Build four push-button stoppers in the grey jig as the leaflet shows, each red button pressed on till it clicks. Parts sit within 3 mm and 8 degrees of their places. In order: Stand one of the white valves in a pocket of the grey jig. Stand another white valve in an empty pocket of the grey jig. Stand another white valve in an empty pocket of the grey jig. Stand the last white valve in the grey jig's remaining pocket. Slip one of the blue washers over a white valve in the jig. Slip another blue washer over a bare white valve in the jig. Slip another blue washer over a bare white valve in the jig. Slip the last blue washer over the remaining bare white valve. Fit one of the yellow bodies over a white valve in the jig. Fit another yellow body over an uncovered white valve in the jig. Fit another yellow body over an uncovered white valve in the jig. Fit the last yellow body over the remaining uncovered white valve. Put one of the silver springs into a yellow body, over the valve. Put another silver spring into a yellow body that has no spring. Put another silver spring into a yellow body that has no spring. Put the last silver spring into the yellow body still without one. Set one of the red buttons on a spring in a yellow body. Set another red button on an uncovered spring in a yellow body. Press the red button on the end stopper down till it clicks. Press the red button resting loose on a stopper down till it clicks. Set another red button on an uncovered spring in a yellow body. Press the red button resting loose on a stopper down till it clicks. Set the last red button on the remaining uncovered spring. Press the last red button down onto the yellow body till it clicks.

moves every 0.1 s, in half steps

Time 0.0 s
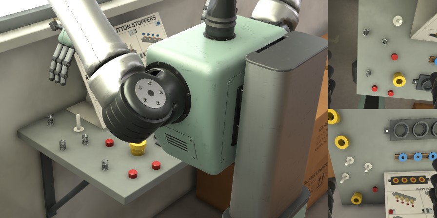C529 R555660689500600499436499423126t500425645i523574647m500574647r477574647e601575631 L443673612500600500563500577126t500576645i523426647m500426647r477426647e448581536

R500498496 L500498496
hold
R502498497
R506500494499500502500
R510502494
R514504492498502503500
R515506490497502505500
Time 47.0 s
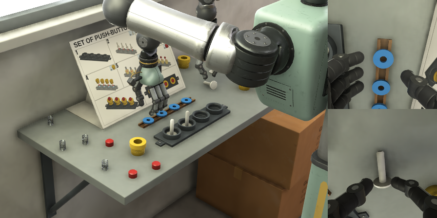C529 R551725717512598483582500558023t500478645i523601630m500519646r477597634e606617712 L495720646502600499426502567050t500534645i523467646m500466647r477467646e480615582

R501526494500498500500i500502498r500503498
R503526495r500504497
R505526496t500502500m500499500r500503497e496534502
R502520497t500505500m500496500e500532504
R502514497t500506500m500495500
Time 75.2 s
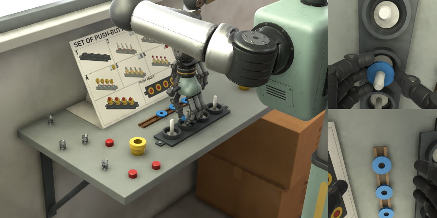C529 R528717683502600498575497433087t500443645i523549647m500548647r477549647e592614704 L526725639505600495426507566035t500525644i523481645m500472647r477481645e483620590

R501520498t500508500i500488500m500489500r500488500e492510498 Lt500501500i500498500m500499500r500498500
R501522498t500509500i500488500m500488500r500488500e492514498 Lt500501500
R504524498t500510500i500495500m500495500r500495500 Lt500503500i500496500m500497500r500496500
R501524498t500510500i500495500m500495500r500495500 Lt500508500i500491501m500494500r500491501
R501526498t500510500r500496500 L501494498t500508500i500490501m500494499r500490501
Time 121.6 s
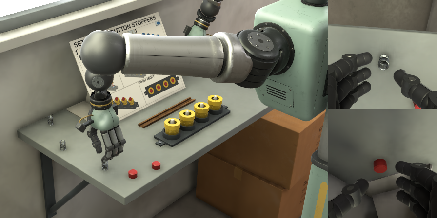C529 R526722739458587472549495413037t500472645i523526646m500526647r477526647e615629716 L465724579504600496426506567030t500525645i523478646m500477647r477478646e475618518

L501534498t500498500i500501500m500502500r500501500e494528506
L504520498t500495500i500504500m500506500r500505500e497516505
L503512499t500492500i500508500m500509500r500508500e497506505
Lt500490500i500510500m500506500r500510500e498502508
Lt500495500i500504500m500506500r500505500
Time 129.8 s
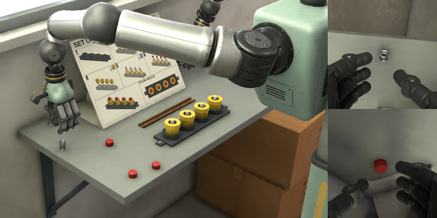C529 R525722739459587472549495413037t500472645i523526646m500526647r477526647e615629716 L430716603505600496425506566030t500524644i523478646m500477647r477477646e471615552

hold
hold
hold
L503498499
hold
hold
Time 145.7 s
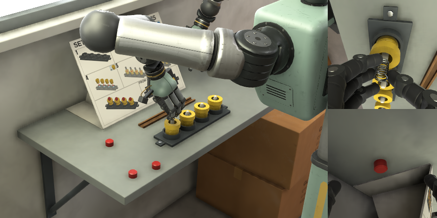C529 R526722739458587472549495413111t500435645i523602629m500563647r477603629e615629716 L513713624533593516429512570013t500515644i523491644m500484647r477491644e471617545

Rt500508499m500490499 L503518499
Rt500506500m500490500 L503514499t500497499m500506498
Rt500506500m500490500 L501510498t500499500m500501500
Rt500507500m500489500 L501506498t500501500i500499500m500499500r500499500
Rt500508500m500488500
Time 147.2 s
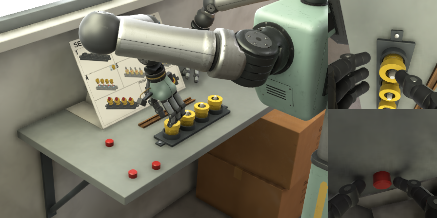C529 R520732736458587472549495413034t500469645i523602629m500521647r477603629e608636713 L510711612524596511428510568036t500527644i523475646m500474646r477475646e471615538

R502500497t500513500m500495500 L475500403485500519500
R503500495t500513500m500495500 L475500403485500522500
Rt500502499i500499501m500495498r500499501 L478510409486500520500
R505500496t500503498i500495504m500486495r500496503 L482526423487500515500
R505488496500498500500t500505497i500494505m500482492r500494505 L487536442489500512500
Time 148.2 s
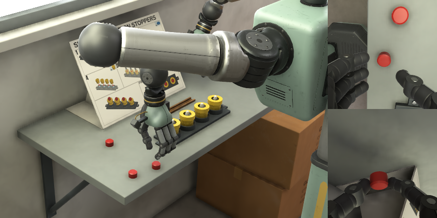C529 R530722729460587470554496416021t500476645i523592638m500514646r477592637e623627717 L502720583504600496426506567036t500528644i523474647m500474646r477474646e473616525

R582478434498486499500t500506498m500491497r500494504
R572484426498486499500t500507498i500496502m500490496r500493504
R559484417498486499500t500508498i500495503m500488495r500493504
R547484407498486499500t500509497i500495503m500486494
R533486402498486499500t500508498i500495503m500488496r500496502
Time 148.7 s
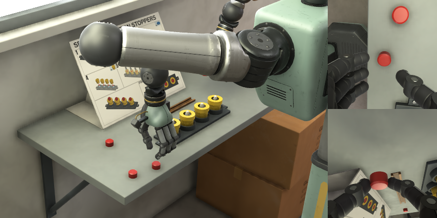C529 R548717708464587465564495423020t500476645i523585642m500514646r477582643e643624718 L502720583504600496426506567036t500528644i523474647m500474646r477474646e473616525

R521488399497486498500t500504499m500494498r500497501
R511488396497486498500i500499500e497492501
R508488394498486499500i500501499r500501499e488490500
R507488396500486500500r500503498
R507488400498486499500r500504498
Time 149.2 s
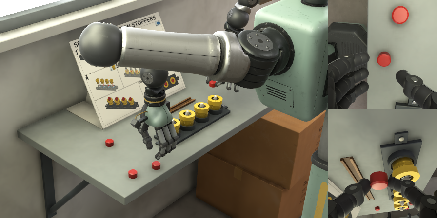C529 R552714680470587460573494432021t500476645i523583643m500514646r477581644e644622717 L502720583504600496426506567036t500528644i523474647m500474646r477474646e473616525

R506490418498488499500
R506494441498492499500
R505496468
R503496488499498502500
hold
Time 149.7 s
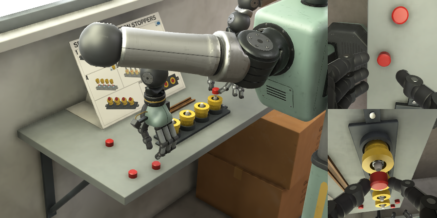C529 R553713666473586457577493437021t500476645i523583643m500514646r477583642e640622718 L502720583504600496426506567036t500528644i523474647m500474646r477474646e473616525

hold
hold
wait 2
R500500500 L503498499
hold
hold
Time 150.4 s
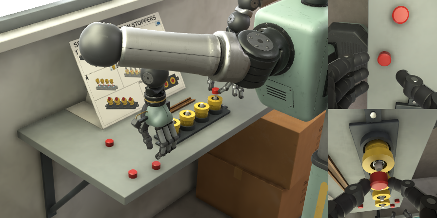C529 R553713666473586457577493437021t500476645i523583643m500514646r477583642e640623718 L502720583504600496426506567036t500528644i523474647m500474646r477474646e473616525

hold
R504506498502500501500 L503532499
R503514495503500502500 L502562501
R502518497 L501554498499498502500e491540516
R501518498t500503499m500495498r500501500 L501532498t500499500i500502500m500501500r500501500e495536504
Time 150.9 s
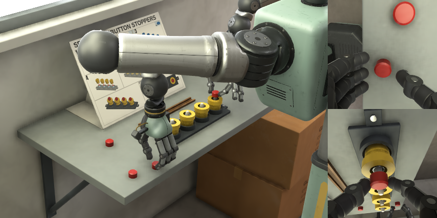C529 R553716666473587458577494437021t500476645i523583643m500514646r477583642e640624718 L502730583504600496426506567036t500528644i523474647m500474646r477474646e471622528

R501514498t500501500m500498500 L503518499502500501500t500496500i500505500m500505500r500505500e498522499
R503508499t500499500m500501500r500499500 L503512499t500492500i500508500m500508500r500508500e499508502
R503502499r500499500 Lt500490500i500510500m500511500r500511500
Rt500499500 L500500500t500489500i500505500m500510500r500506500
Rt500499500m500501500 Lt500501500i500505500m500499500r500505500
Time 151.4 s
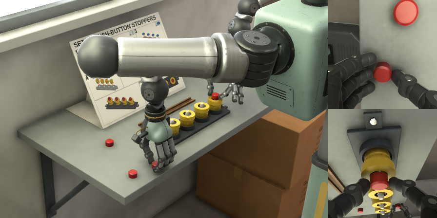C529 R554718666472587458577494437024t500474645i523583643m500516647r477583642e639625718 L502732583504600496426505567022t500520645i523483647m500481648r477484646e471625529

Rt500497500m500503500 L500498500t500499500i500501500m500502499r500501500
Rt500493500i500506496m500508500r500506497 L500500500t500496498i500502499m500506498r500502499
R501496498t500494500i500512492m500510500r500511494 L500496500t500490497i500503499m500508498r500503499
R497480498509500492500t500497500i500513491r500512492 L501480498t500489496i500504498r500504498
R493466500520500481500t500501500i500510493r500512491 L503460499i500504499m500509498
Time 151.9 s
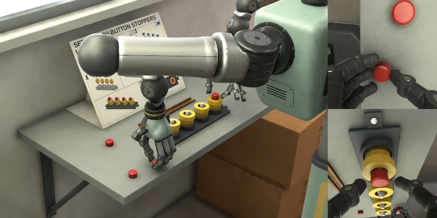C529 R553715666476590462577494437039t500469645i523595635m500525647r477594636e637623718 L502729583504600496426505567021t500518644i523488645m500480648r477488645e471624528

R487474502526500476500i500507495r500509493 L507444508m500511497r500503499
R484488504526500476500t500502500i500505496r500507495e402454483 L511436520t500493498
R482496508525500477500t500502500i500504497e401456475 L521440540
R482498511526502476500i500503497r500501499 L532450557498500499500i500501500m500513496
R482500511526502476500 L539464569
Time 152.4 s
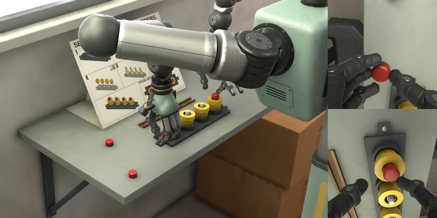C529 R549713669498599486575492434038t500471645i523602630m500526647r477601630e612611712 L507714594504600496426505567020t500517644i523490645m500479648r477490644e471616536

R484500507522500478500i500501499r500501499 L541478572498500499500e503474599
R494504503515500486500r500503497 L543490573e508482602
R501508498 L544494576e511492597
R505516499r500503497 L546498577e519498596
R504520500 L544498576498500499500
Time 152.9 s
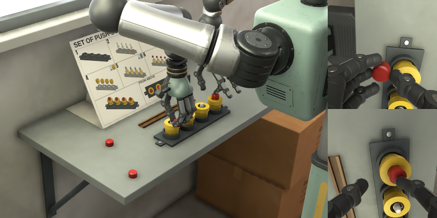C529 R547715670507600494574491433037t500471645i523603629m500526646r477601631e599609707 L519712615504600495426507567020t500518644i523490645m500480648r477490644e474611563

L541500577
R502510501t500498500m500504502 L540500576501500498500
R502492501t500494500m500509502 L540498576
R506470501t500491500m500513502 L541498577501500498500
R517448510t500493500m500510501 L544498576e541498572
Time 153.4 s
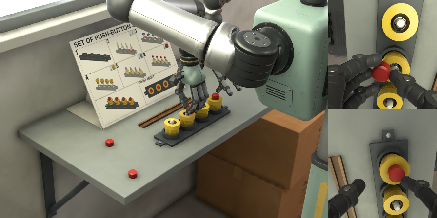C529 R548711670507600494574491433051t500466645i523603629m500535647r477600631e600608707 L529713636506600494426508567020t500518644i523490645m500480648r477490644e482613585

R532438521502500504500m500503500 L543498573500500500500
R548446532504500505500 L540498567
R560460544502500504500 L533498558
R569472553502500504500 L523498543
R570482554504500505500e595496515 L515500527
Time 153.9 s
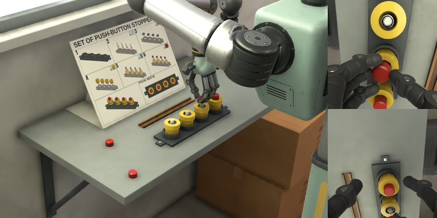C529 R563700682502600497574496433055t500463645i523603629m500536647r477600631e621602712 L538712652506600494426509567020t500518644i523490645m500480648r477490644e493613601

R568488551505500503500e587498509 L508500509
R562492545505500503500 L503498499
R544496532503500502500
R526498519
R513498510503500499500
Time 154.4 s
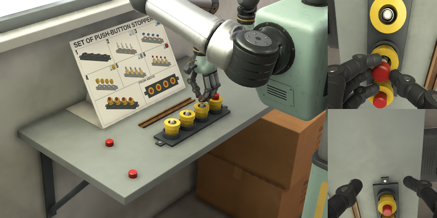C529 R575699692500600499574500433055t500463645i523603629m500536647r477600631e641603714 L539712653506600494426508567020t500518644i523490645m500480648r477490644e494613602

hold
hold
hold
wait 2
R500498496 Lm500514495
hold
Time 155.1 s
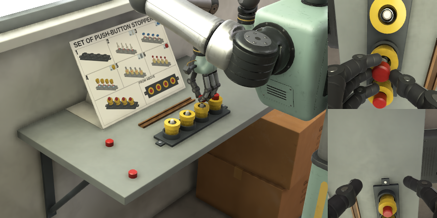C529 R575699692500600500574500433055t500463645i523603629m500536647r477600631e641603714 L539712653506600494426508567020t500518644i523490645m500480648r477490644e494613602

hold
hold
L499506497499500497500
L500514500498500496500
L500518500
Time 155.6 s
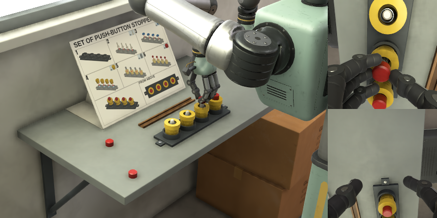C529 R575699692500600500574500433055t500463645i523603629m500536647r477600631e641603714 L539714653507599493426510566020t500518644i523490645m500480647r477490644e494615603

L501516498t500494498m500510497
L502512497t500498499m500503499
R500498496 L499508497t500501500m500499500
Li500499500r500499500
Lt500501500i500498500r500498500
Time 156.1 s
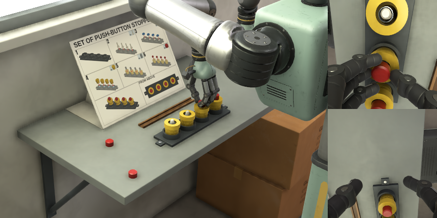C529 R575699692500600500574500433055t500463645i523603629m500536647r477600631e641603714 L539717653508599493426510566024t500519644i523489645m500478648r477490644e494617603

Lt500501500m500499500
Lt500504500i500496500m500497500r500496500
Lt500508500i500490501m500494499r500490501
L501496498t500509500i500487501m500494499r500487502
L499482497t500506500i500489501m500497499
L495470501i500493501m500500499r500493501
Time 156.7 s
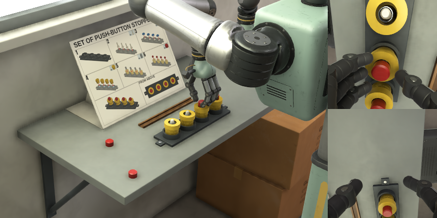C529 R575699692500600500574500433055t500463645i523603629m500536647r477600631e641603714 L538716654507599493426510566037t500527645i523477646m500472647r477477646e494616603

L481476512m500501500
L470492520
L479504513i500499500
L495510501
L502516497r500499500
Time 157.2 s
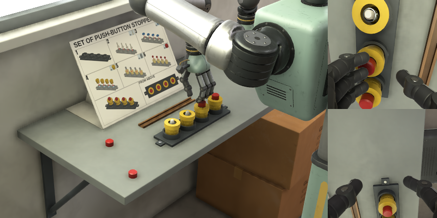C529 R575699692500600500574500433055t500463645i523603629m500536647r477600631e641603714 L534714657508599493426511566037t500528645i523474647m500473647r477474646e494615603

L502518497
L499516497500500500500
hold
hold
Lm500500502
